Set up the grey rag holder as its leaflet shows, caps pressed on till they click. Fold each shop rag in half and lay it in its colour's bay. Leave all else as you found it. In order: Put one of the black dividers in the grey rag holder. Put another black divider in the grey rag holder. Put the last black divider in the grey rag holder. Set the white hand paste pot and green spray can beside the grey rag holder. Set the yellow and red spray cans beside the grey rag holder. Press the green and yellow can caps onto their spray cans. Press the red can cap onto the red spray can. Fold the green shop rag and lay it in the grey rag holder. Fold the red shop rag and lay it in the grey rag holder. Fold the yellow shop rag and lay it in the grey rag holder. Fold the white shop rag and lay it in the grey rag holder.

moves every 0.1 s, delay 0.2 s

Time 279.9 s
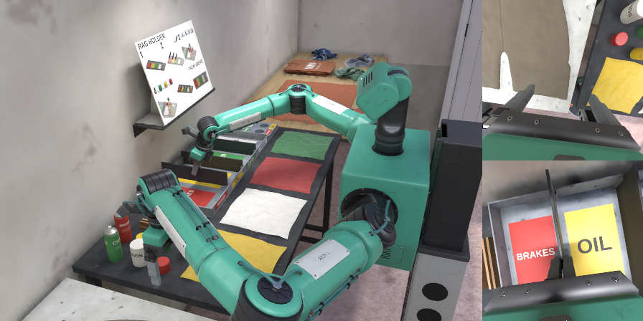C528 R449715624468594512534500594005e554648647 L454676448499600500536500593110e509636373

hold
hold
R501502500
R501505501
R501507501
R501508500
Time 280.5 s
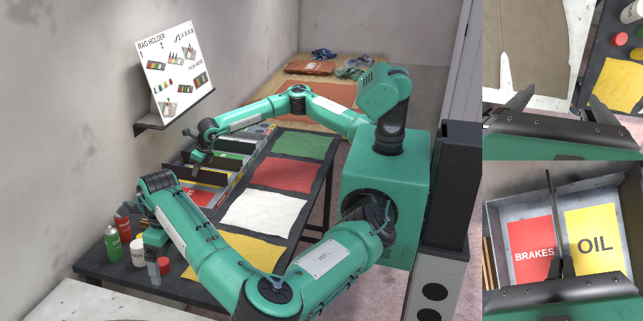C528 R449717624468594512534500594005e554648647 L454676448499600500536500593110e509636373

R501508500
R501508500
R501508500
R501507500
hold
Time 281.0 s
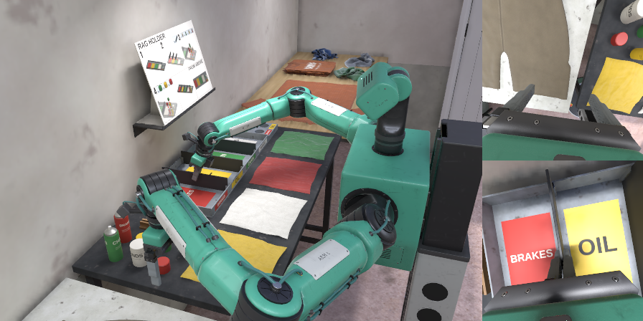C528 R449721624468594512534500594005e553651647 L454676448499600500536500593110e509636373

hold
hold
hold
R502504501499500500524
R502503501
R501502501
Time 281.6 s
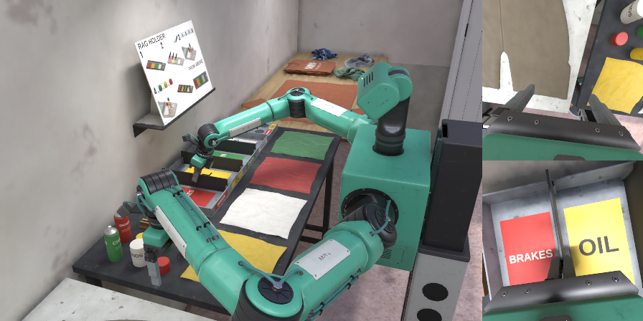C528 R449722624468594512535500594005e553651647 L454676448499600500536500593110e509636373

R500496500
R501494500
R502492500
R502486500
R502479500
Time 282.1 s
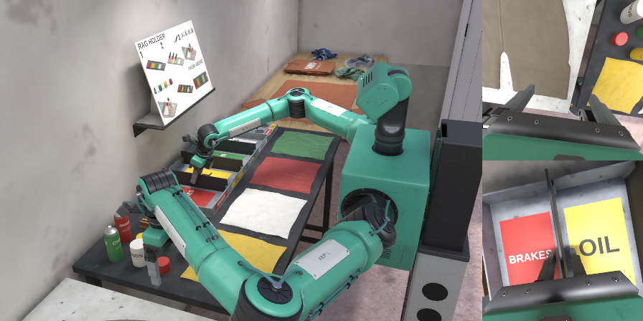C528 R448722624468594511534501594029e553651647 L454676448499600500536500593110e509636373

R503473499
R503471499
R503477500
R502484500e499491498
R501492500
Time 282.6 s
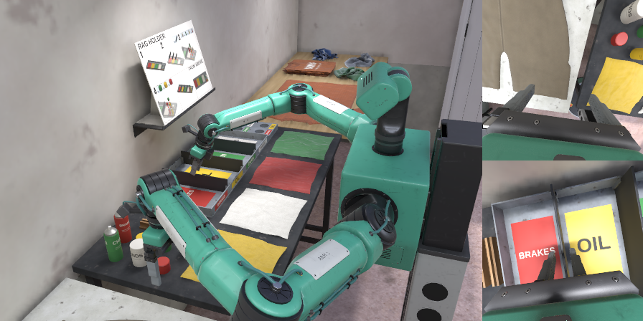C528 R449711624468594511535501594029e555646648 L454676448499600500536500593110e509636373

hold
hold
hold
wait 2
R502498498501500500540 L498500505500500501460
R503496497501500501540 L493501512501500502500
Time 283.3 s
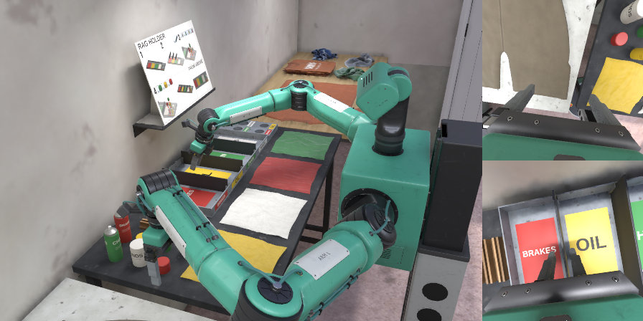C528 R449707624468594511535501594029e555644647 L454676448499600500536500593110e509636373

R504494494500499501540 L486502521501500504500
R506492491500499502526 L480502530502500505500
R507489487501498503500 L475504538503500506500e478485528
R508487485502498503500 L472504541503500508500e477485531
R509485483502497503500 L470504543503500508500e476488534
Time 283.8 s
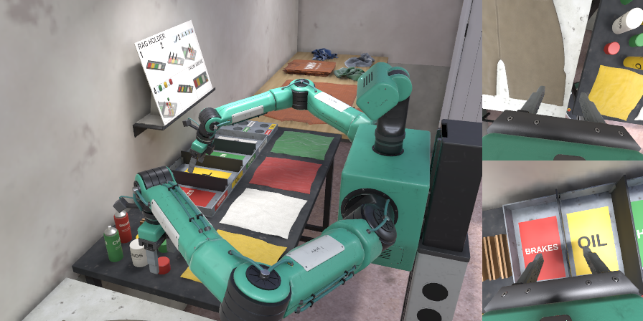C528 R451705621466593512534501594080e556642648 L448678456495600502536500593070e504633379

R509485481501497504500 L470505543503500508500e476491536
R509486480501497504500 L470505543503499508500e478492536
R509485479501497503500 L470504544504499509500e479494537
R508487478501497503500 L470504544504500508500e480496538
R507489477501497503500 L469504543503500508500
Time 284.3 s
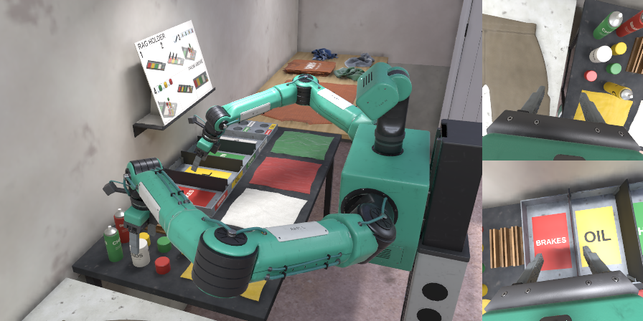C528 R455698612459590512529500596080e559638649 L431681478482598507535500594070e491626396

R506491476501496502500 L470504543503500508500
R506493475501496502500 L470504543503500509500
R505494474500496502500 L470504541503500508500e485503541
R505494474500496502500 L471506539503500507500e487504541
R505495475500496501500 L473511534503500506500e488509538
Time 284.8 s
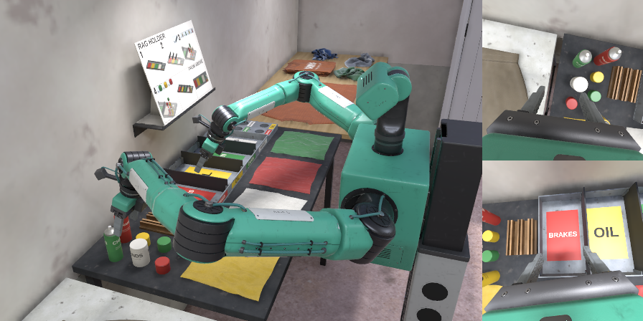C528 R459693599454588511523499597080e559635648 L413684501468594512535500594070e481626416

R504496477500497501500 L475516528502500504500e489514535
R503496481500497501500 L478518521e490516531
R503496485500498501500 L481519516e492516528
R503497489500498501500 L486515511500500501500
R502498493 L492509508
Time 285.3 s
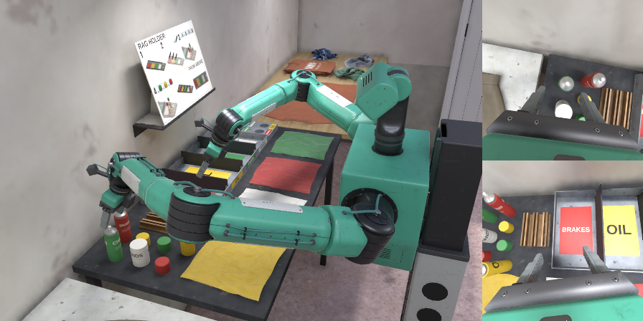C528 R461691587451587508516500599080e556633645 L398691518461591515535500594070e474630434

L497503504
hold
L501499499
hold
hold
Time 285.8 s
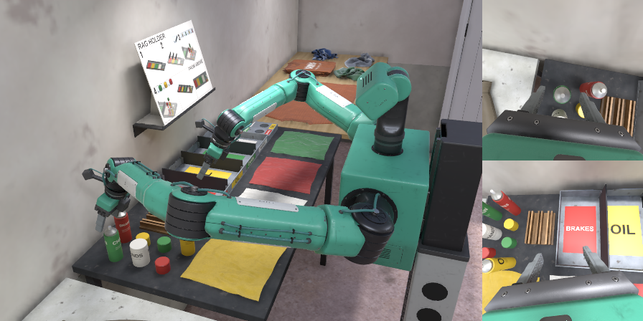C528 R462690584451587507515500599080e555633645 L393696521461591515535500594070e472634440

hold
hold
R501499499 L502498499
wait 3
L501503500
L502509500
L502515501
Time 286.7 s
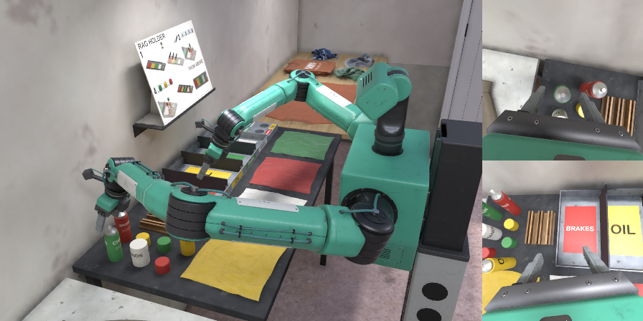C528 R461690584451587507515500599080e555633645 L393696521461591515535500594070e472634440

L502520501
L502522501
L502522500501500500500
L501516500e498508504
L501511500
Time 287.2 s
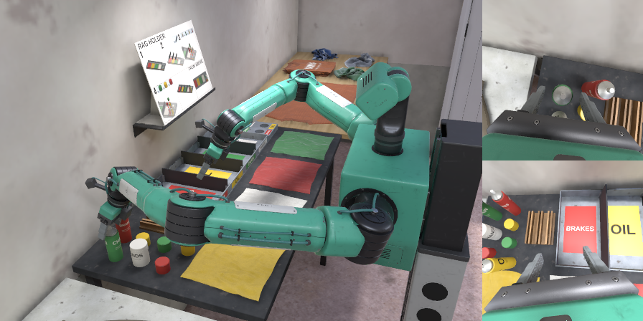C528 R461690584451587507515500599080e555633645 L394705522461591515535500594070e471638440

L501505500
hold
hold
hold
L502498500500500500496
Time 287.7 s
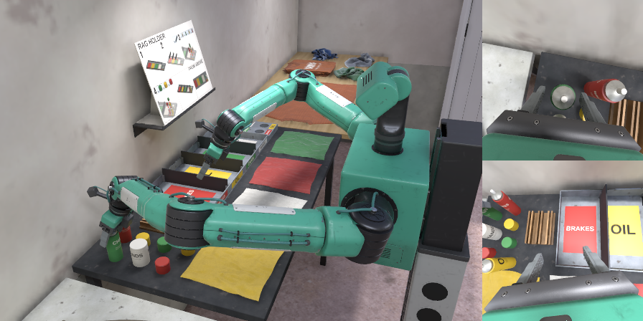C528 R461690584451587507515500599080e555633645 L394711522461591515535499594070e471640441

hold
L501499500500500500496
hold
L501499499500500500496
hold
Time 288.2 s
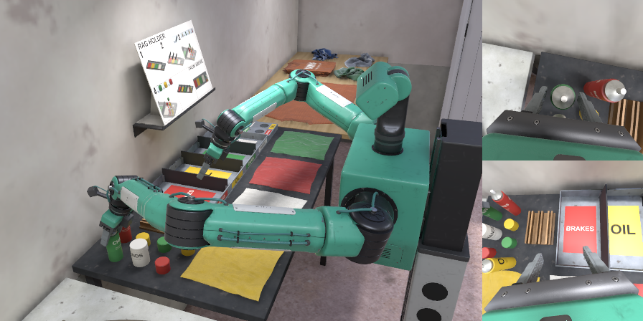C528 R461690584451587507515500599080e555633645 L394711522461591515535499594062e471640441

L501498499500500501496
L501499500
L501499500500500500496
hold
L501499500500500500496
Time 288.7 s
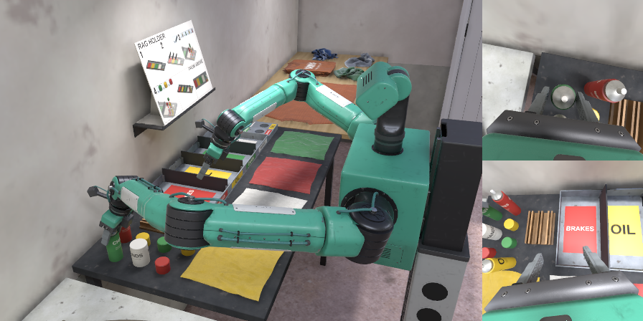C528 R461690584451587507515500599080e555633645 L394711522460591515535500594050e471640440

hold
L502499499500500500496
hold
L501499499500500500496
L501499500
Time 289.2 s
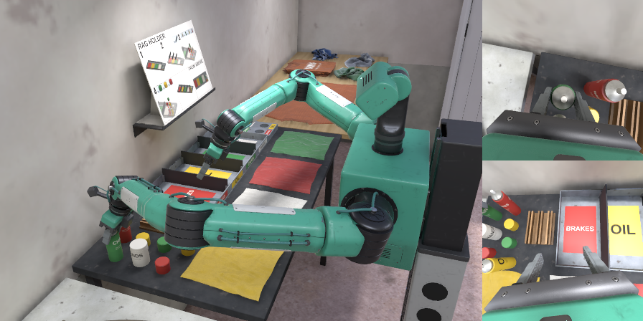C528 R461690584451587507515500599080e555633645 L394711522461591515535499594044e471640441

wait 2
L501493500
L501485500
L501474500
L502466500
L502462500e503485503
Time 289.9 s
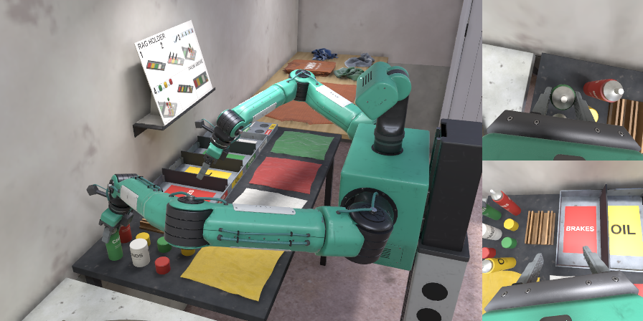C528 R461690584451587507515500599080e555633645 L394708522461591515535499594044e471639440

L502461499e504484503
L503462495e504485499
L507464488e505485491
R501499499 L514473475e506488475
L520483463e508492461
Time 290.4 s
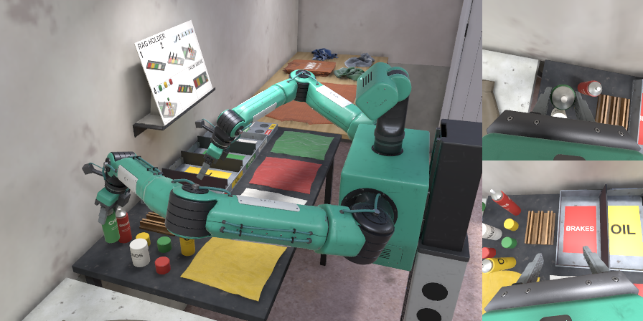C528 R461690584451587507515500599080e555633645 L394690521461591515535500594044e473631439

L523492455e511496453
L525498453500500499500e513500452
R498499496 L526500453e515502453
R494499490 L526499454e517504454
R487500480 L526499453e519506455
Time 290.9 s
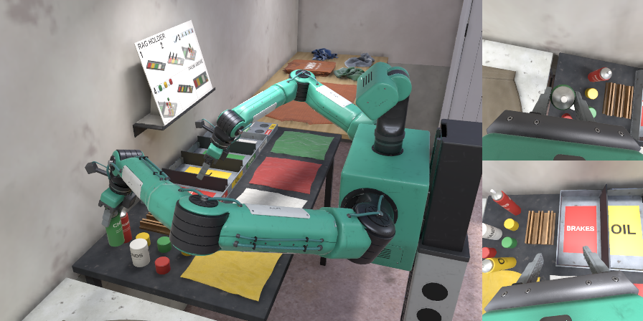C528 R461690583451587507515500599080e555633645 L405682502460590515535499594044e480626417

R481500472 L525500453e521508456
R476499465 L525499453e523511457
R473499461 L526499453e525514458
R472500459 L526499453e527516460
R473500460 L525498455e529519461
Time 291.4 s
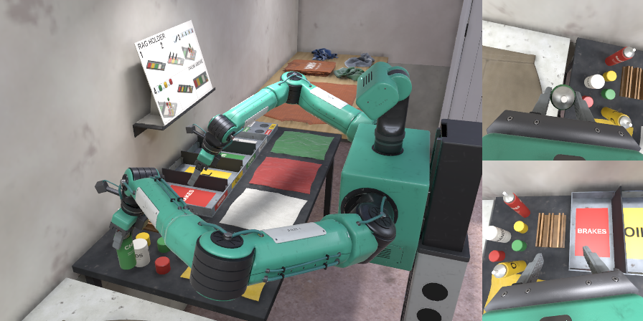C528 R453690571451587508515500599080e544632635 L419681478460590515535500594044e493629392

R473499460 L524499459500500499500e528519466
R472499461 L521499464
R472500460 L516499474
R473500460 L510499484
R473499461500499500500 L505498493
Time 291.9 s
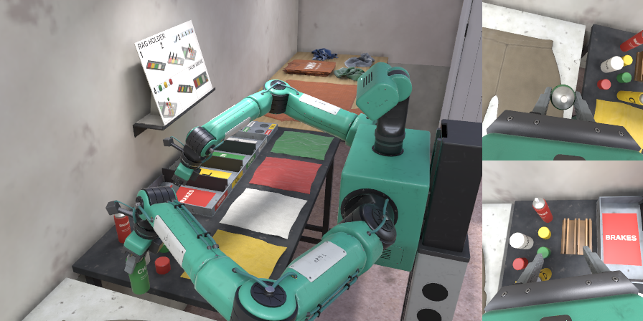C528 R438691549451587508515500599080e528633613 L432681455461591515535499594044e509639372

R472499461
R472500461
R474504463
R478513470
R483522480
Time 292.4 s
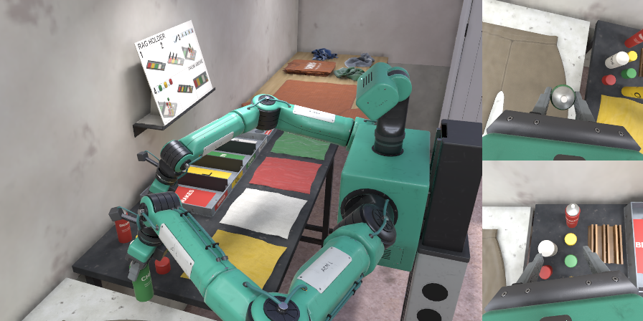C528 R423691526452587507514499599080e517637587 L434681451461591515535500594044e513642369

R489528490
R493528497
R497522499
R499515499
R500506500
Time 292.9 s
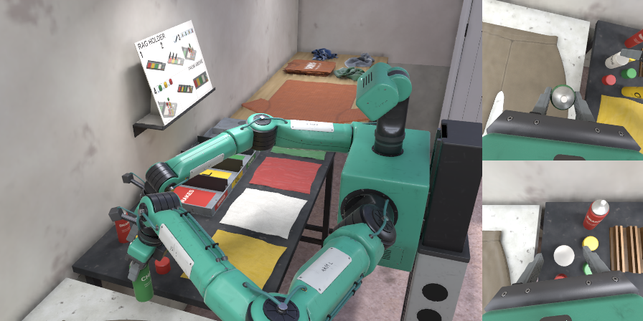C528 R415703516451587507514499599080e514647571 L434681451461591515535500594044e512642369

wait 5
R502498501 L502498501
hold
hold
hold
R502503501
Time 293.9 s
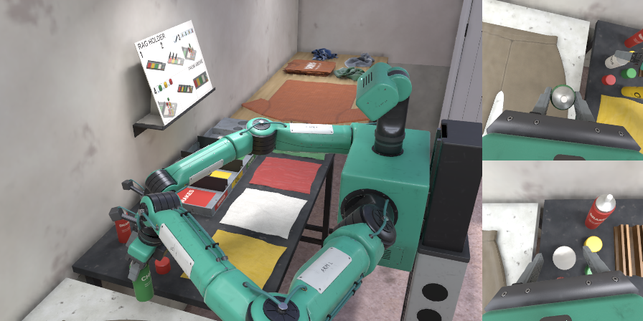C528 R414707515451587507514499599080e514649570 L434681451461591515535500594044e512642369

R502508501
R502515501 L501498501
R502519500
R502521500
R502521501
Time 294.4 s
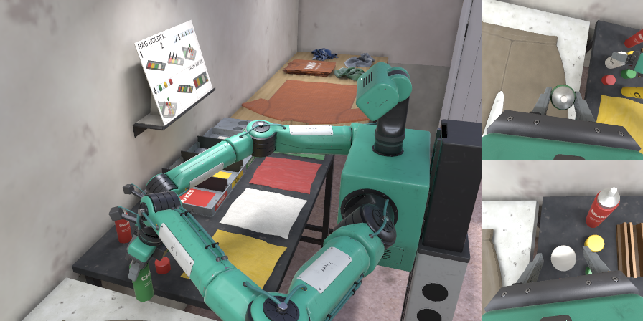C528 R414712515451587507514500599080e513651570 L434681451461591515535500594044e512642369

R502516501
R503511501
hold
R502500501
hold
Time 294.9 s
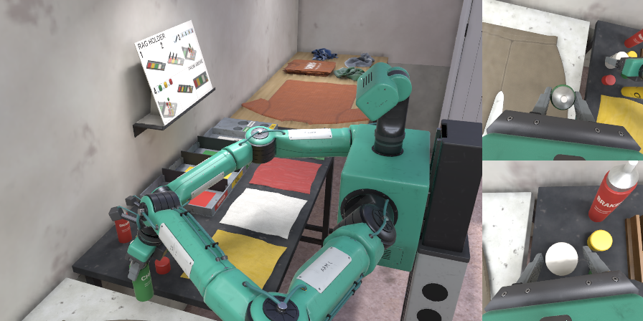C528 R414722515451587507514499599080e513657569 L434681451461591515535500594044e512642369

R501499500
hold
hold
R502498501500500500497
hold
R502498501500500500497
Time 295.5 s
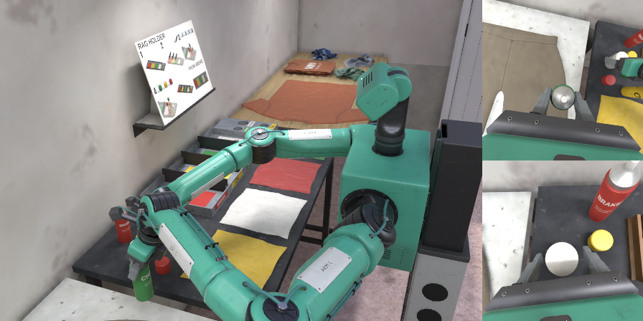C528 R414722515451587507514499599080e513657569 L434681451461591515535500594044e512642369

hold
R501499501500500500497
hold
R502499500500500500497
hold
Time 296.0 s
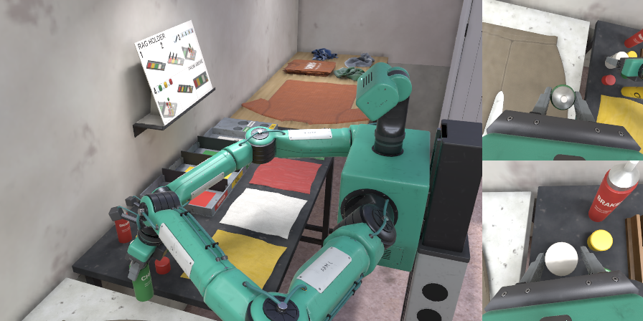C528 R414722515451587507514499599072e513657569 L434681451461591515535500594044e512642369

R502498501500500501497
hold
R501499501500500500497
hold
R502499500500500500497
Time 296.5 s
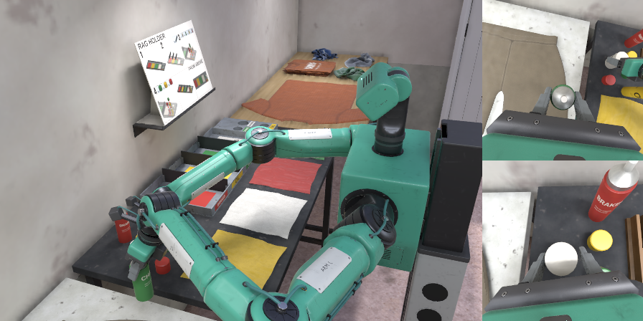C528 R414722516451587507514499599066e513657569 L434681451461591515535500594044e512642369

hold
R502498501500500500497
hold
R502498500500500500497
hold
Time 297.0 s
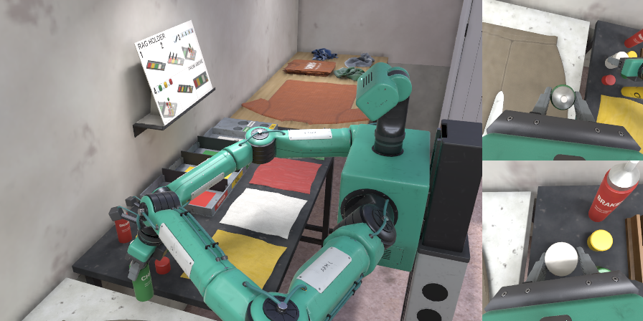C528 R414722515451587508514499599057e513657569 L434681451461591515535500594044e512642369

R501499501500500500497
hold
hold
hold
R502493501
R502487500
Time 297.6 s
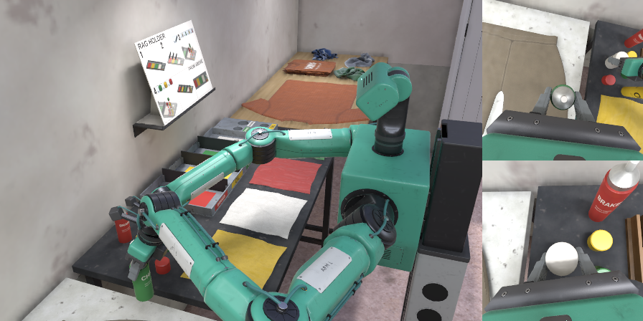C528 R414722515451587507514499599054e513657569 L434681451461591515535500594044e512642369

R502476500
R502468500
R502464501
R502464501
R504463504500501501500
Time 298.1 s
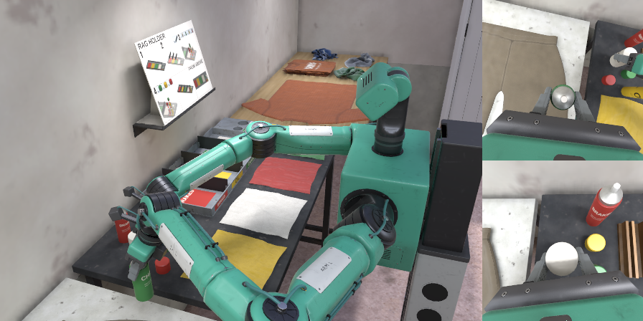C528 R414711515451587508514499599054e513652570 L434681451461591515535500594044e512642369

R507465511
R512473523500501500500
R517482536499502500500
R521491543499503500500
R522496546500503500500
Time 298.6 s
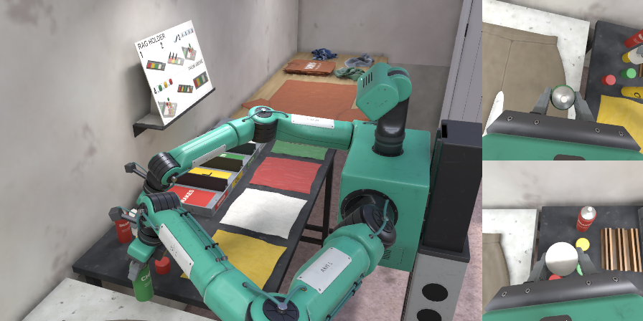C528 R417695522451587509515499599054e515642576 L434681451461591515535499594044e512642369

R523499545500503500500 L503496503500501500500
R523499545500503500500 L505493506500503500500
R523499546500503500500 L507488512500504500500
R523499547500504500500 L508486516500505500500
R523499546 L508485518500506500500
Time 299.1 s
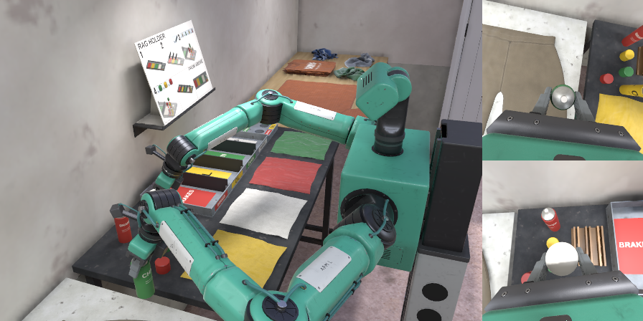C528 R428694547451587511521500598054e522637602 L435680453462591516538499593044e512641370

R522498545500503499500 L508485517500506500500
R522498545500503500500 L509484517500506500500
R523498546500503500500 L509485516500505500500e494488508
R523498546500503500500 L507488514500504500500e495489507
R522498546500504500500 L505491510500503501500
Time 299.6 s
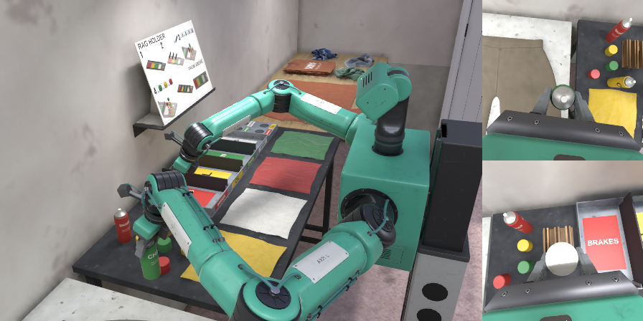C528 R438694572452587513526500596054e534635623 L438672462464591520547499588044e509637373

R522499545500504500500
R522499544500503500500e527500524 L502498501500501500500
R521499541500502499500
R518498535500502500500
R513498526501502500500
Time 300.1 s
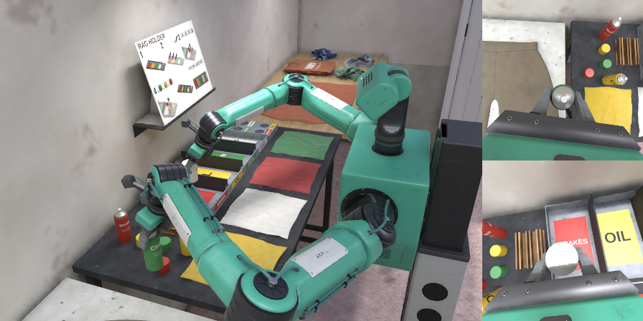C528 R449694596453587516532500595054e549635640 L440670465464591522551500586044e508635375

R509499516
R505499506500501500500
R502499502
hold
hold
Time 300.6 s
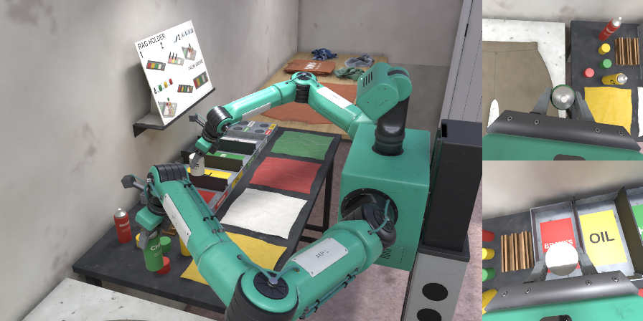C528 R453694606454587517534500594054e557636647 L440670465464591521551500586044e507635375

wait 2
B500498500
B500494500
B500487500
B500479500
B500472500
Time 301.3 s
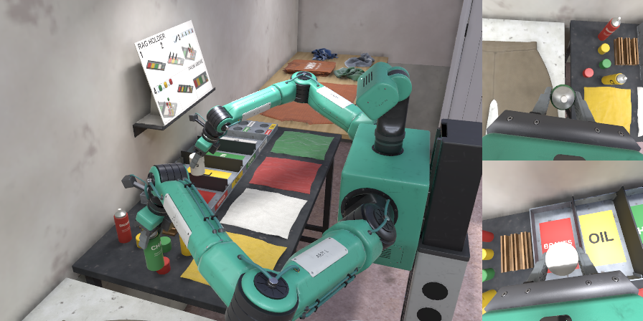C528 R453694607454587518534499594054e557636648 L440670466465591522551499586044e508635376

B500466500
B500460500
B500454500
B500449500
B500444499
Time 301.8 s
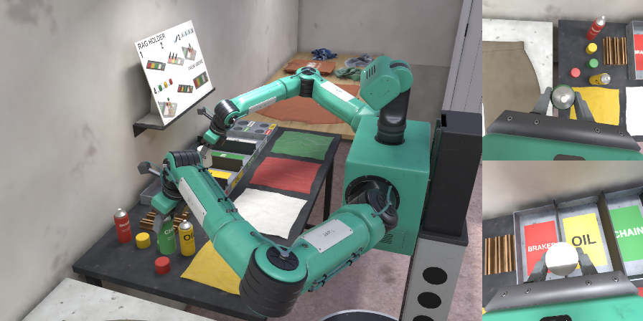C528 R460694624454587518534499594054e563636663 L446670483464591522551500586044e513634391

B500439499
B500435500
B499433500
B499430499
B500428499
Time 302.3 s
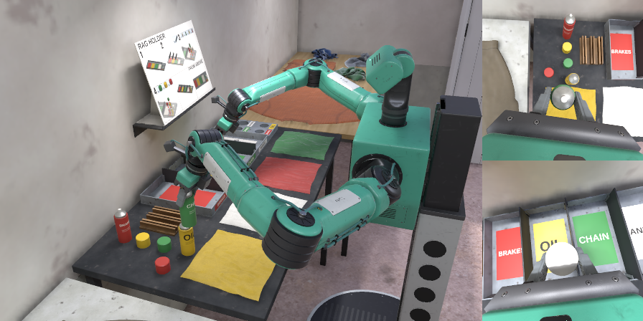C528 R471694655454587518535499594054e574636692 L458670514464591521551500586044e524635420

B500427500
B500428500
B500428499
B500429499
B500430500
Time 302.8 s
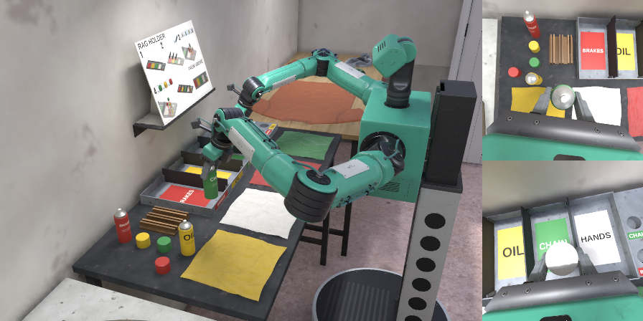C528 R485694692454587518535500594054e588636728 L472670550464591521551500586044e538635456

B500432500
B499436500
B499440499
B500444499
B500449500
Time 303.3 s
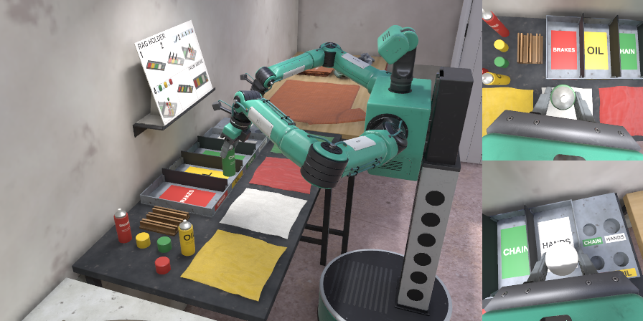C528 R499694726454587518535500594054e602636762 L485670585464591521551500586044e551635491

B500455500
B500461500
B500467500
B500473500
B500480500
